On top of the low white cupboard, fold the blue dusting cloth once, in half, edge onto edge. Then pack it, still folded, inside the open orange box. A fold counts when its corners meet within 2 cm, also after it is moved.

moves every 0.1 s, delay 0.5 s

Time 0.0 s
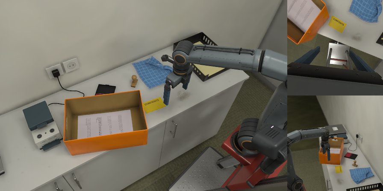C553 R537738430499600500572500570128e632650385

hold
R500501504
R500502509500501500500
R499504518501502501500
R499505526502503501500
R498508536502505501500
R498510544503505502500
R498511550503506502500
R498512552503506502500
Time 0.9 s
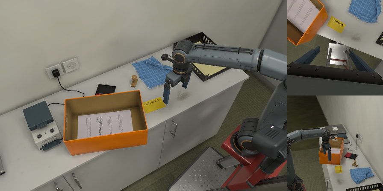C553 R537739434499600501573500569128e630650386

R498514553504506502500
R498514552504506502500
R497516552504506502500
R497517552504506502500
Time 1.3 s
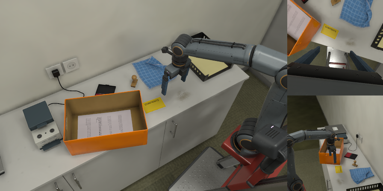C553 R536742453497600504578500563128e623650391

R498518550504506502500
R498518548503506502500
R498516543503505501500
R498513536503504501500
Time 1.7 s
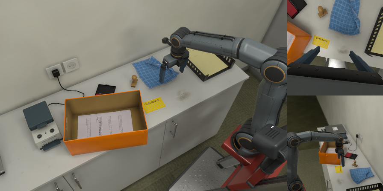C553 R536748473495600508583500556128e616651398

R498510527503503501500
R499507519502502501500
R499504511
R500501504501501500500
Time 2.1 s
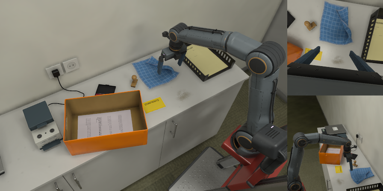C553 R535756495493599512587500549128e608654410

hold
hold
R500500500500500500460
R497502503500498500460
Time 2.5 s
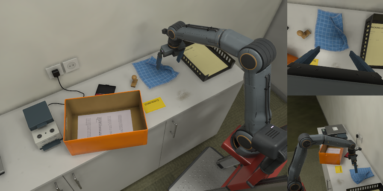C553 R534760506492599515589500545128e603657418

R493504508500496500460
R488506514500494500500
R484508519500491499460
R478511524500488499460
R474514529500486499463
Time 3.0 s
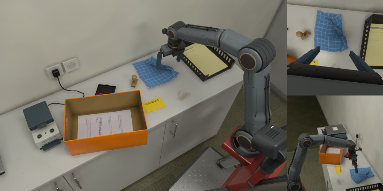C553 R534760506493599516589500545128e603657418

R472517532500485499500
R471520533500485499500
R473521532501486499500
R475522529501488499500
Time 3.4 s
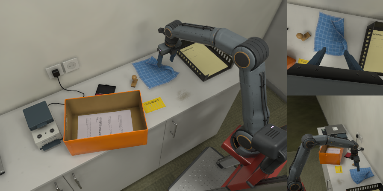C553 R529763512492599515585499553071e599661423

R479518524500490499500
R483515519500491499500
R488511514501494500500
R492507509501496500500
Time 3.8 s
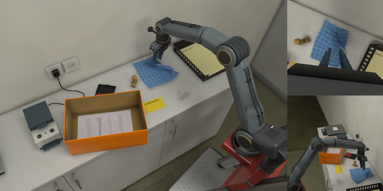C553 R517770525491599512571498570034e588672438

R496503505
hold
hold
hold
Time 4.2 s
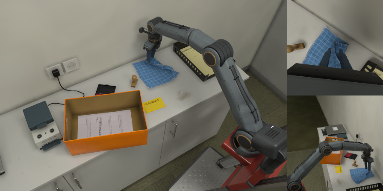C553 R507779537492599510557496582034e578687450

R499504500
R497509500500499500500
R495514499
R495517499500499500500
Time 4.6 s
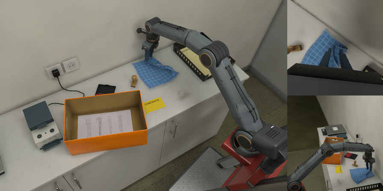C553 R506780539492599511555496583034e577689451

R497518499
R499515500
R499513500
R500511500
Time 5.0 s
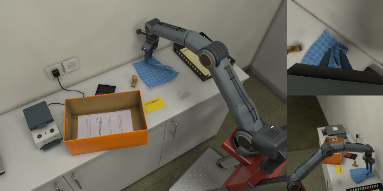C553 R505784539492599511554496584034e576690451

R500506500
hold
hold
hold
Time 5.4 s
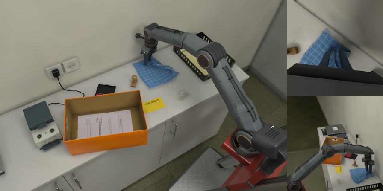C553 R504791538491599511554496584034e574692452

R500499500500500500496
R500497500
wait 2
R500500500500500500496
hold
